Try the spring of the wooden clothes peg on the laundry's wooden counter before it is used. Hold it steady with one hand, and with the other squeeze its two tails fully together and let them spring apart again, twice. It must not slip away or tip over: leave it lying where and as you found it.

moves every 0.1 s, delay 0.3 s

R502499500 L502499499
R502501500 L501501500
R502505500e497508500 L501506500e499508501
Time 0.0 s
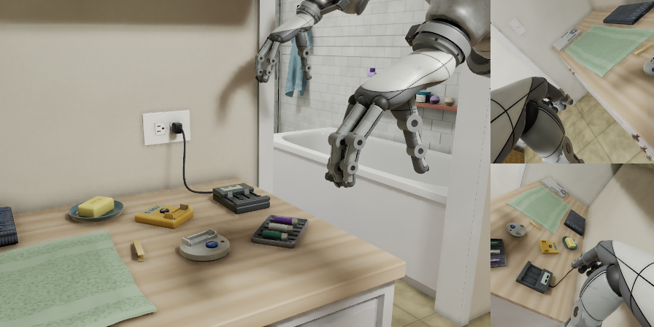C515 R524519529500600500407500462104t509490633i525612635m507613635r489613631e616448592 L540538388500600500592500538104t509510633i525388635m507387635r489387631e629494335

R502512500e497516500 L501513500e499515501
R502518500e497522500 L502519499e500520500
R502523499e496524501 L501523499e499523500
R502524499e496524501 L501524499e499525500
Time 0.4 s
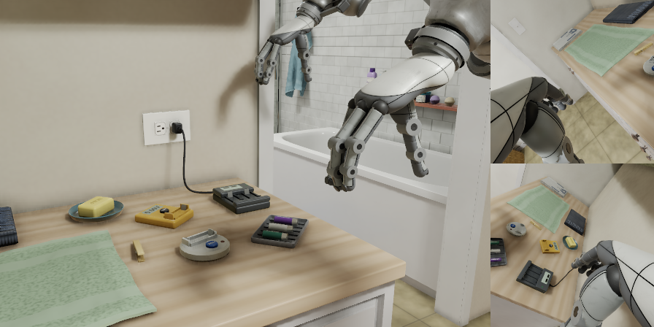C515 R524521529500600500407500462104t509490633i525612635m507613635r489613631e616449592 L540540388500600500592500538104t509510633i525388635m507387635r489387631e629495335

R502522500e497523500 L502521500e499523500
R502521500e497523500 L502521500e499523500
R502520500e497523500 L502521500e499522501
R502519500e497523501 L501520499e499522501
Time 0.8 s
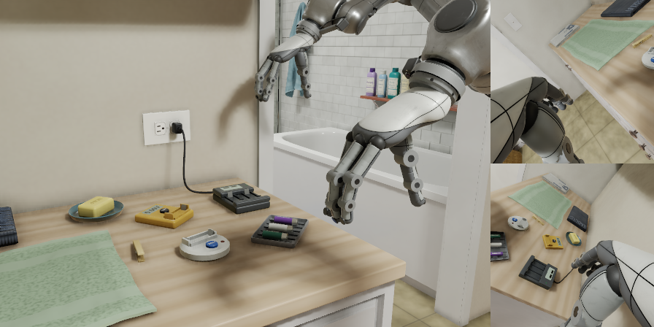C515 R524532529500600500407500462104t509490633i525612635m507613635r489613631e616459592 L540550388500600500592500538104t509510633i525388635m507387635r489387631e629504335

R502517500e498522500 L501518499e499520501
R502519499e497523500 L501519500e499521501
R502520499e497524500 L502520500e499523500
R502522500e497524501 L501522499e499524500
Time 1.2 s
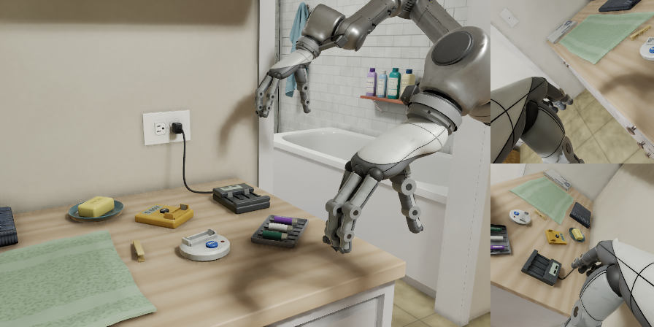C515 R524541529500600500407500462104t509490633i525612635m507613635r489613631e616468592 L540560388500600500592500538104t509510633i525388635m507387635r489387631e629513335

R502519500e498522500 L501520499e499521500
R502518500e498522500 L501519500e499521501
R502516500e498522500 L502516500e499520501
R502512500e499520500 L502512499e500516501
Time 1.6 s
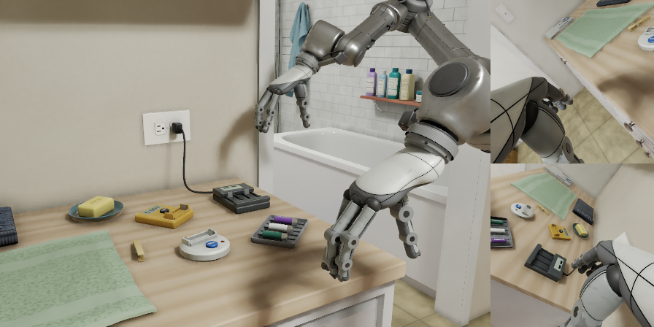C515 R524550529500600500407500462104t509490633i525612635m507613635r489613631e616477592 L540569388500600500592500538104t509510633i525388635m507387635r489387631e629523335

L501505499
hold
hold
L502501500
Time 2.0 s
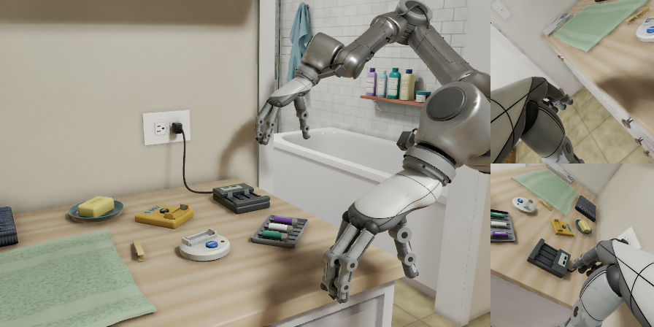C515 R524557529500600500407500462104t509490633i525612635m507613635r489613631e616485592 L540576388500600500592500538104t509510633i525388635m507387635r489387631e629531335

hold
Lt501497501m500504500r500504500
Lt502488501m500518501r500514502
Lt504477503r500518502
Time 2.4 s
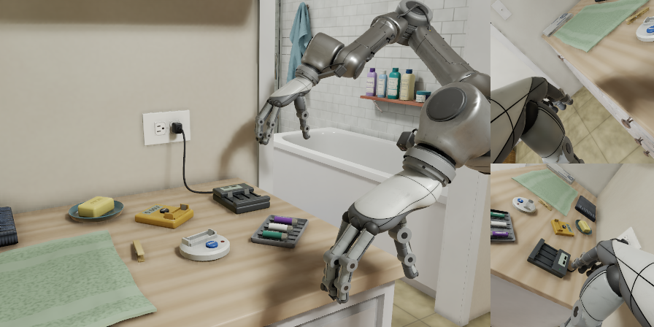C515 R524556529500600500407500462104t509490633i525612635m507613635r489613631e616486592 L540575388500600500592500538104t509510633i525388635m507387635r489387631e629531335

Lt506461502m502511503r499518501
Lt507460497m500517498r497518500
Lt508458490m498517497r497518499
Lt508460484m497517497r497517497
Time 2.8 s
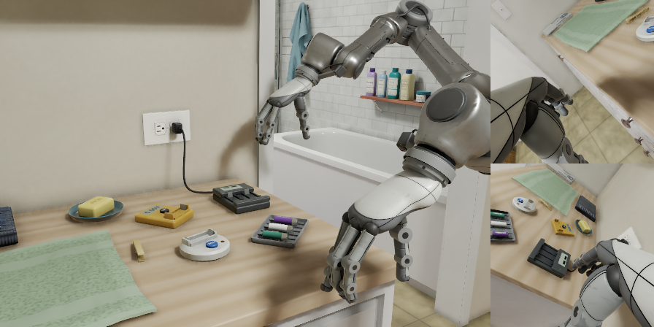C515 R524557529500600500407500462104t509490633i525612635m507613635r489613631e616486592 L540575388500600500592500538081t511493636i525388635m507404636r489403633e629531335

Lt508465478m499516495r500517496
Lt507469474m500516494r501516495
Lt506476474m500515493r502515494
Lm500514492r502515493
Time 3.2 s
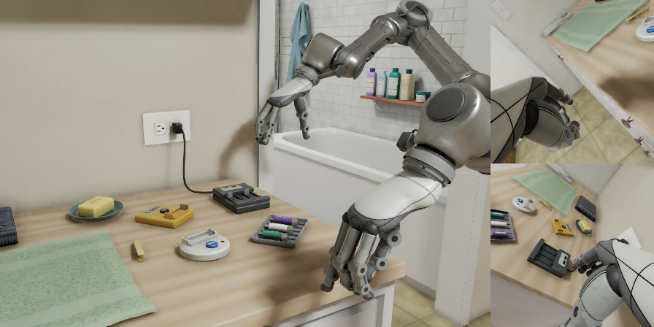C515 R524557529500600500407500462104t509490633i525612635m507613635r489613631e616486592 L540575388500600500592500538017t521439624i525388635m505423634r485425631e629531335

Lm500514491r502514492
Lm500513490r502513491
Lm501512490r502512490
Lm500511489r501512490
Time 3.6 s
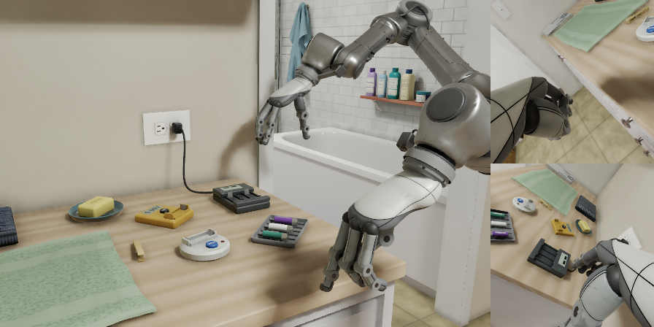C515 R524557529500600500407500462104t509490633i525612635m507613635r489613631e616486592 L540575388500600500592500538000t528413600i525386634m505443624r487446623e629531335

L502499499m500510488r501511489
Lm500509488r501510488
L502498499m500508488r501509488
Lm501507487r501508488
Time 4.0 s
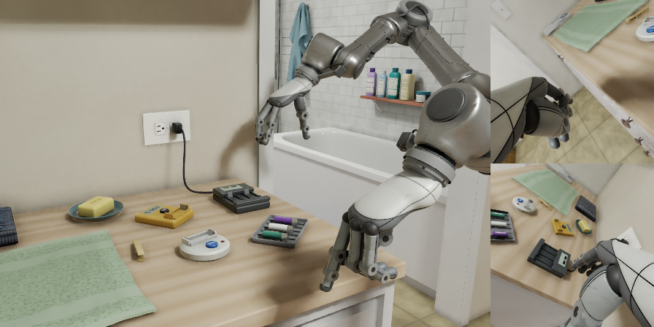C515 R524557529500600500407500462104t509490633i525612635m507613635r489613631e616486592 L540575388500600500592500538000t528413600i525386634m505459611r489462610e629531335

Lm500504489r501505489
Lm500501492r501503491
Lm500499494r501500493
Ri498500500m499486499r500495501 Lm500499495r500499494
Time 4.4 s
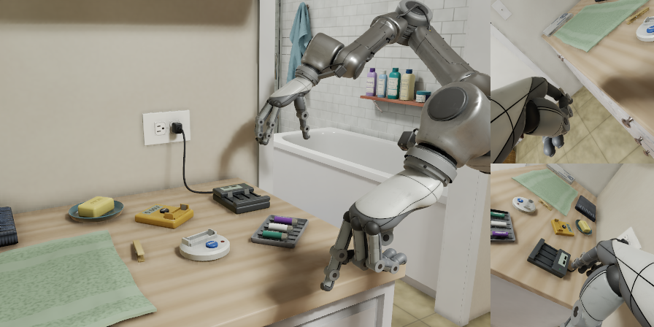C515 R524557529500600500407500462104t509490633i525612635m507613635r489613631e616486592 L541575388500600500592500538000t528413600i525386634m506470594r491473595e629531334

Ri495500500m498458489r499471498 Lm500498495r500499495
Ri493500500m499441463r499437474 Lm500498495r500499495
Ri494500499m501453449r500439447 Lm500498495r500498495
Rm502479460r506466449 Lm500498495r500498496
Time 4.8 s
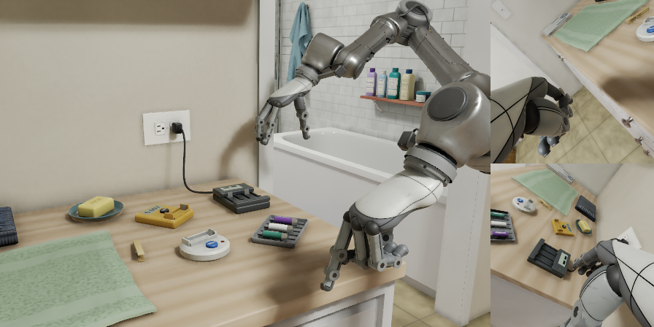C515 R524557529500600500407500462102t509490633i524612635m506603635r489609632e616486592 L541575388500600500592500538000t528413600i525386634m506469586r491474585e629531334

Rm501495481r502495470 Lm500498495r499498496
Rr500500489 Lm500498495r499498496
Rr500500494 Lm500498495r499498496
Rm500500499e496506503 Lm501498496r500497496
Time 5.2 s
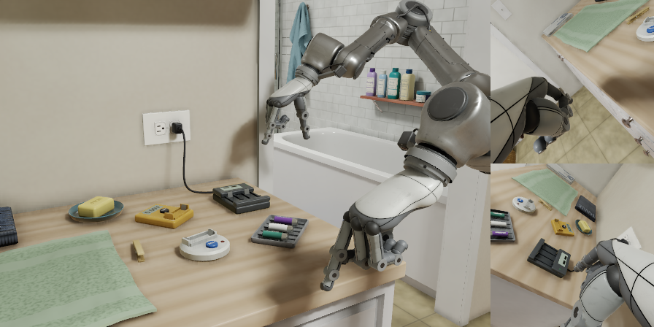C515 R524557529500600500407500462072t509490633i517608636m507547583r490543579e616486592 L541575388500600500592500538000t528412600i525386634m506467582r491472579e629531334

Re493517510 Lm501498496r500497496
Re491526516 Lm501497496r500497496
Re490527516 Lm500498496r500497496
Re490526513 Lm500498495r500497496
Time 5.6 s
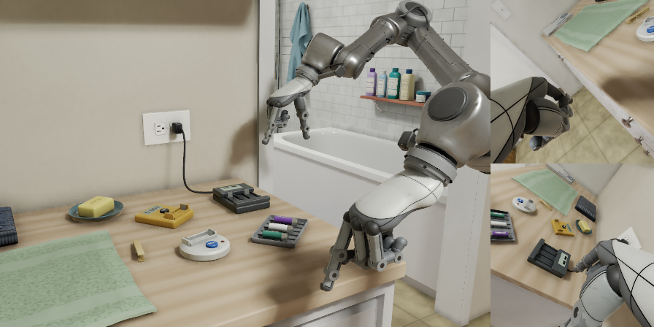C515 R524557529500600500407500462071t509490633i517608636m506547580r490543571e616487592 L541575388500600500592500538000t528412600i525385634m506465579r490469573e629531334

R499500496t501505501i499500500e483534513 L499500501500501501500m500498495r499497497
R493501487500500500500t501508501i499497500e463564516 L492498504500503502500m500497496r499497497
R485503479499501500500t502510501i500494500e442592510 L484497508499504503500m501497496r499497497
R476506469498501500500t501510500i500491500 L475497513498506504500m501497496r500496497
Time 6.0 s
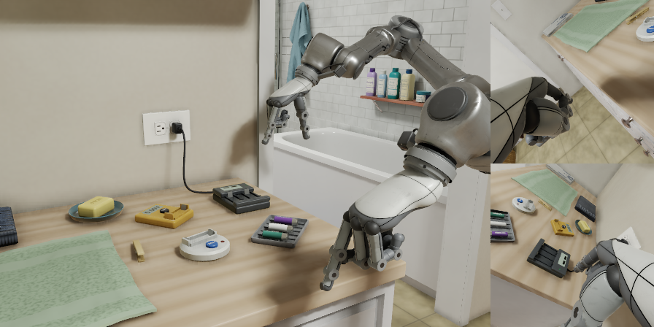C515 R524557529500600500407500462071t509490633i517608636m507547580r490543571e614496598 L540575388500600500593500538000t528412600i525385634m505463576r490465568e629531334

R470508459497501500500t501510499i500491499 L469497516499508505500m501497496
R468507453497501500500t502509497i500491496 L468497516499509505500m500497496
R469506452498501501500t502509493i500491493 L469497515499509506500
R468506454498501501500t502509491i500491491 L469498516499509506500
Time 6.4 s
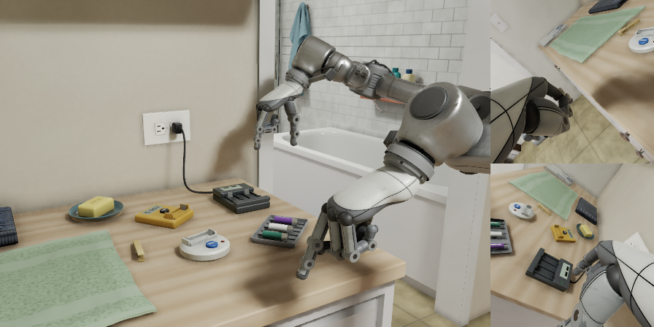C515 R515559518501600497407500463054t511503634i516599636m507547580r490543571e593527601 L531574393496600498595505531000t528412600i525385634m506459573r489460564e625532338

R467508457498501501500t502510491i500491491 L468500517498509506500
R466509458497501501500t502510495i501490495 L467501517498509506500
R465509458497501501500t502509498i501490498 L467502517499509507500e483506520
R465509458497501501500i501495500 L468502517499509507500e484507520
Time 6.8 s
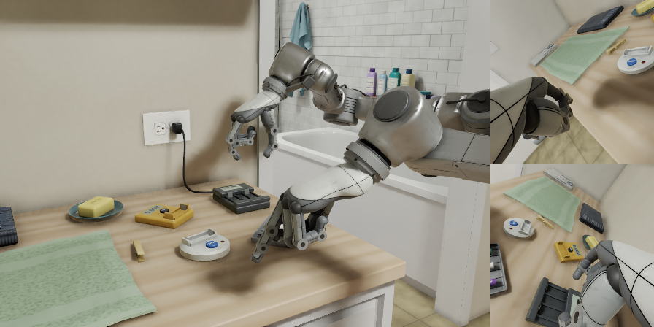C515 R501562498502600494407499464034t514516626i516585627m507547580r490543571e570545583 L517574399489599498598511518000t528412600i525385634m505457570r490459563e617534345

R465510458497501501500i501495500 L469502516499509507500
R465511459497501501500t500503500i500496500 L468504516499508506500
R464512460497501502500t501504500i500497500 L468505516499508506500
R464512460497501502500t500500499i501495499 L468505517498509507500
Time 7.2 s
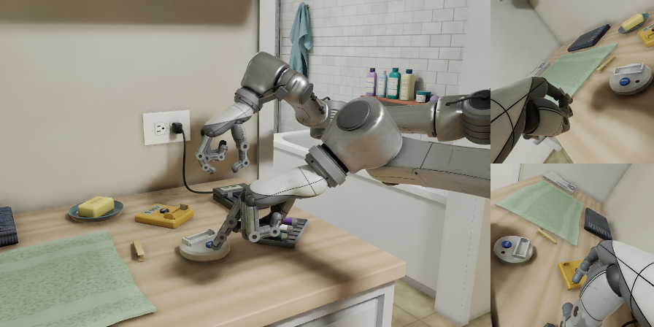C515 R485567480502599490406499466020t515525623i517575624m507547580r490543571e558551564 L502575407480598497598520504000t528412600i525385634m505457570r490459563e610536354

R464513460497502502500t500507497i502489496m500500497r500500497 L468505516498509507500
R464513461497502502500t500501500i499500500m500501500r499500500 L468505516499509506500
R465514462497501501500i499504501m500500501r500500501 L469505515499509506500
R470514466497501501500 L473504513499507506500
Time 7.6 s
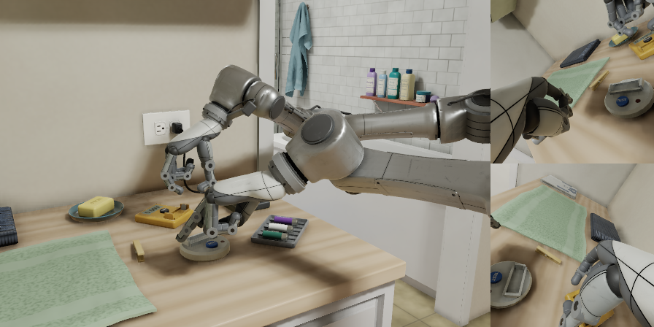C515 R469572463502599486406498467014t516528622i518570623m507547580r490543571e550554543 L487578415473596498596527491000t528412600i525385634m505457570r490459563e603540364

R475512472497502502500 L478503511499506505500e488505532
R482509480 L484502509499505504500e490502528
R488506486 L489500507499503504500e493501522
R494502494 L495500503e497503514
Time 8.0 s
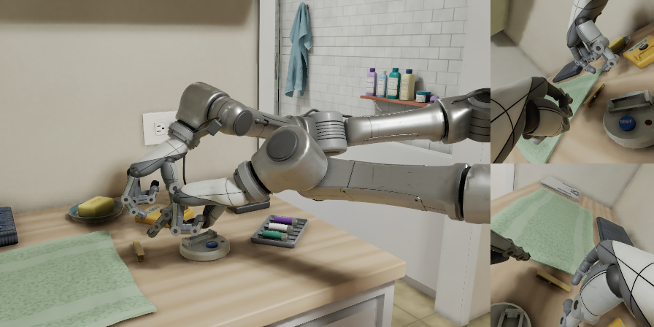C515 R455579447503598482405497468014t516530622i518572623m507547580r489543571e547552519 L474580421466594500592533479000t528412600i525385634m505457570r490459563e597543377

R499500499 L500499500500501501500
hold
hold
hold
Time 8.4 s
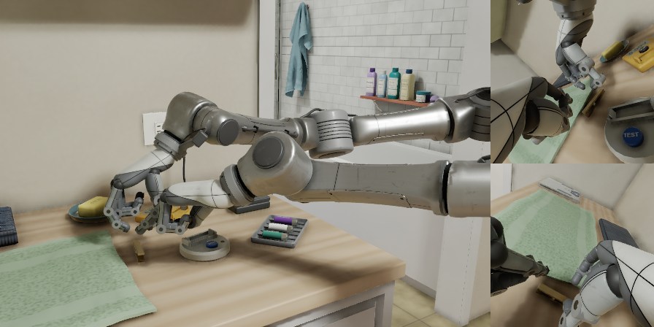C515 R450581441502598481405496469014t516529622i518572623m507547580r490543571e547550507 L469581423463593500590536475000t528412600i525385634m505457570r490459563e594543385

hold
R503498500 L503499500
R504497500 L504499500
hold
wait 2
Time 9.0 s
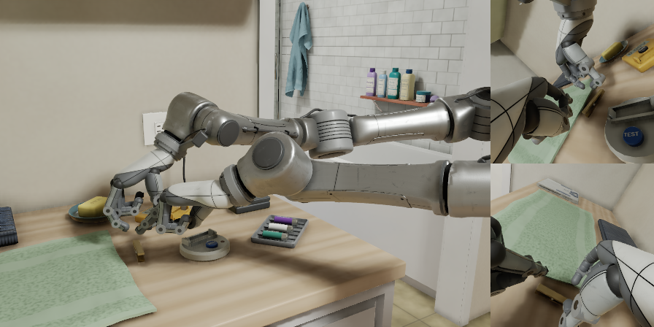C515 R450581442501598481405495469014t516529622i518572623m507547580r490543571e547550507 L469581423463593501590536475000t528412600i525385634m505457570r490459563e594543385

R503506496
R504513492
R505518491
R505518491
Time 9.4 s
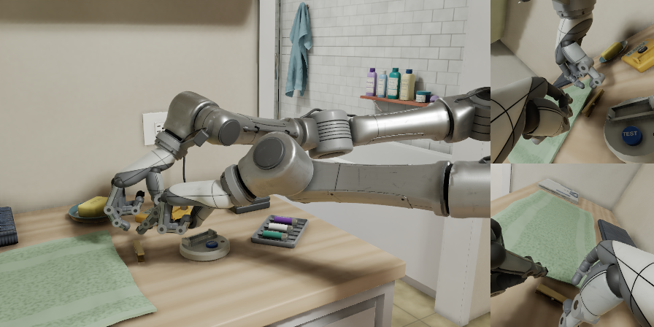C515 R450581442501598481405495469014t516529622i518572623m507547580r490543571e547550508 L469581423463593501590536475000t528412600i525385634m505457570r490459563e594543385

R504515494
R503511497
hold
R502502500
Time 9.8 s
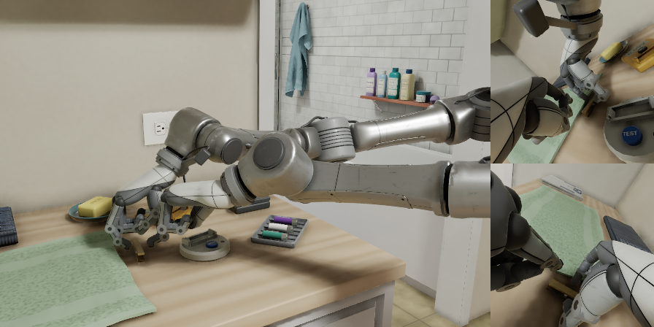C515 R451589438501598481405495469014t516529622i518572623m507547580r490543571e548554506 L469581423463593501590536475000t528412600i525385634m505457570r490459563e594543385

hold
hold
Rt500503500i500497500 L501502501
Rt501504500i501495500 L501504502
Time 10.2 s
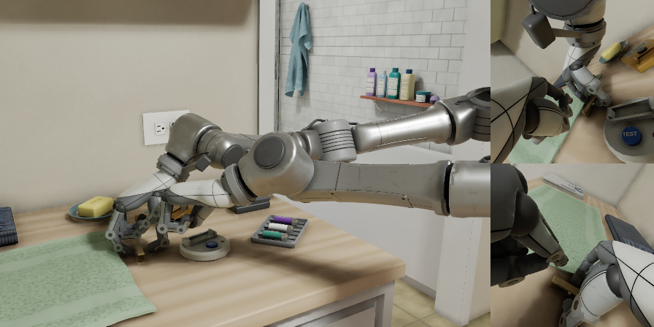C515 R451591438501598481405495469013t516530622i518572623m507547580r490543571e548555505 L469581423463593501590536475000t528412600i525385634m505457570r490459563e594543385

L501507502
Rt500503501i500495500 L501508502
Rt500503501i500495500 L500508502
Rt500503501 L500507502
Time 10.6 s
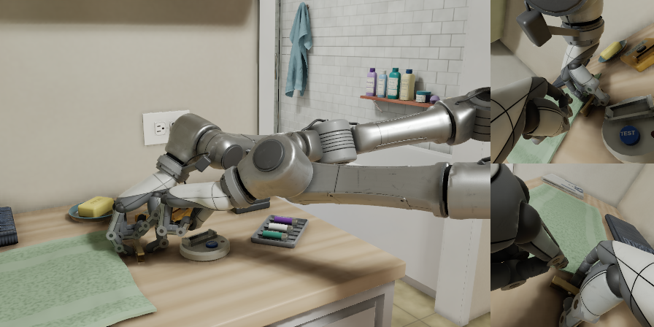C515 R451591438501598481405495469009t517532621i518569624m507547580r490543571e548555505 L469582424463593501590536475000t528412600i525385634m505457570r490459563e594544386

Rt501504501i501495500 L501505502
Ri501495500 L502503501
Rt501504500
Rt500501500i500499499
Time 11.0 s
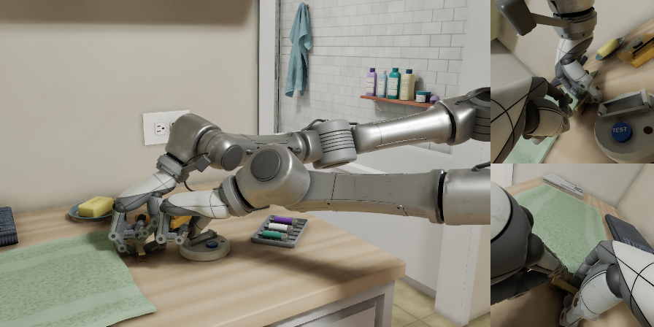C515 R451591438501598481405495469004t517535622i519564624m507547580r490543571e548555505 L468586425463593501590536475000t528412600i525385634m505457570r490459563e594546388

Rt500504498i500496497m500500498r500500498
Rt501507497i501493496m500500496r500500497
Rt500508498i501492497r500500497 L502500500
Rt500507498i501493497m500500497r500500497 L503503501
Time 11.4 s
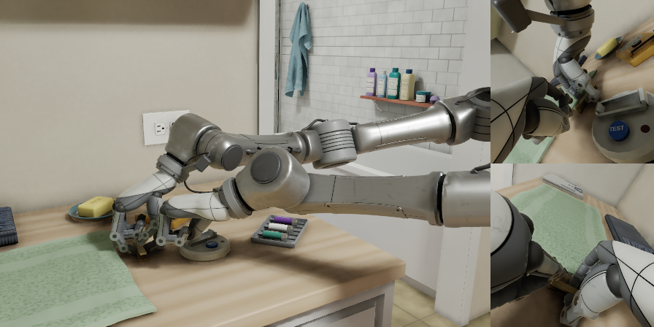C515 R451591438501598481405495469001t517537622i519562624m507547580r490543571e548555505 L468587425463593501590536475000t528412600i525385634m505457570r490459563e593547388

Rt500507498m500500497r500500497 L504507502
Rt500507498m500500497r500500497 L504509501
Rt500507498m500500497r500500497 L504510499
Rt500507498m500500497r500501497 L504511498
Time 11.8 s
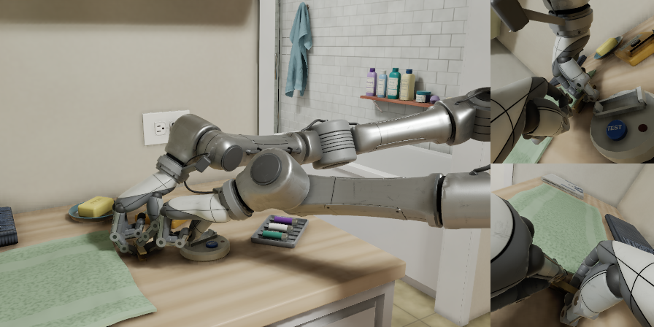C515 R451591438501598481405495469000t518538621i519560623m507547575r490543567e548556505 L468588426463593501590536475000t528412600i525385634m505457570r490459563e593547388

L505512498
Rt500507498m500500497r500501497 L505511499
L504511499
hold
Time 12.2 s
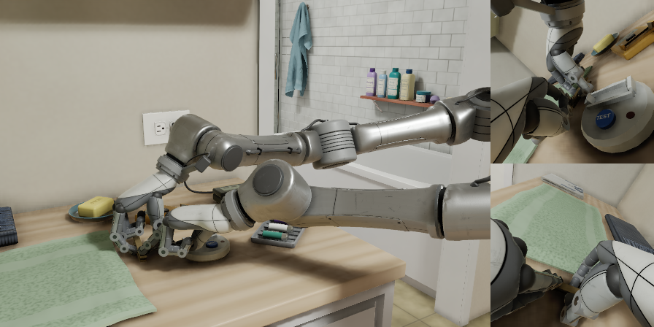C515 R451591438501598481405495469000t518538621i519560623m507547571r490544563e548556505 L469592425462593501589537475000t528412600i525384633m505457570r490459563e594550388

R502500500499500500500t500507498m500501499r499502499
hold
hold
L504509499499500496500
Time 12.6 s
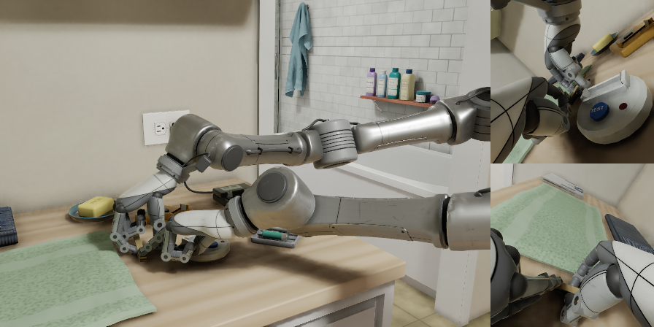C515 R452591438501598481405495469000t518538621i519561623m507547569r489545561e548555504 L469593425460592502589539475000t528411598i524379631m505457570r490459563e595553386

Rt500506498m500501499 L505511499499500494500
L505511499
L503508500498499495500
Rt500506498 L500499501
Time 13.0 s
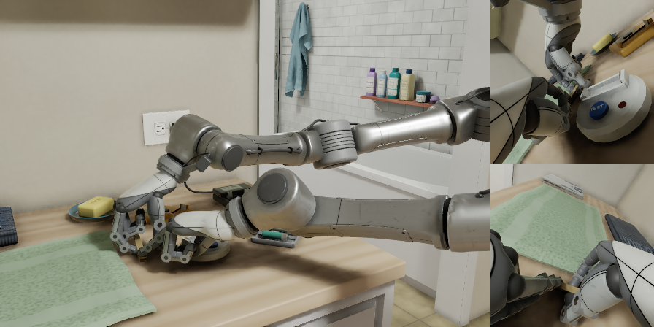C515 R452591438501598480405495469000t518539621i519561623m507548568r489547560e548556505 L470594425461592502589538475000t528411597i524377631m505457570r490459563e595553386

Rt500506498 L498489501
Rt500506498 L498482502
Rt500506498 L500479502
Rt500507498 L501485501
